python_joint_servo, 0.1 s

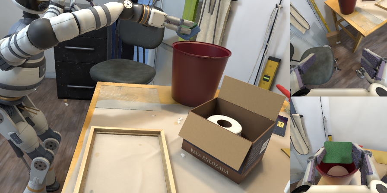R joints -35 139 -106 77 -105 -31 -141, 683 -201 317, 94 27 -19, 27 -96 0, 76. L joints 33 103 -122 125 129 94 21, 260 257 270, 62 -28 -73, -54 -83 -14, 120. Torso joints 390. Camera 484 -1117 465, 8 89 -44, 99 -5 9
right.servo_j([-0.607, 2.431, -1.845, 1.338, -1.840, -0.543, -2.469])
right.gripper.move(0.076)
left.servo_j([0.585, 1.806, -2.126, 2.190, 2.248, 1.636, 0.365])
left.gripper.move(0.120)
torso.move(0.390)

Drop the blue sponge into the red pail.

right.servo_j([-0.705, 2.512, -1.853, 1.193, -1.835, -0.418, -2.508])
right.gripper.move(0.075)
left.servo_j([0.584, 1.806, -2.126, 2.190, 2.249, 1.636, 0.365])
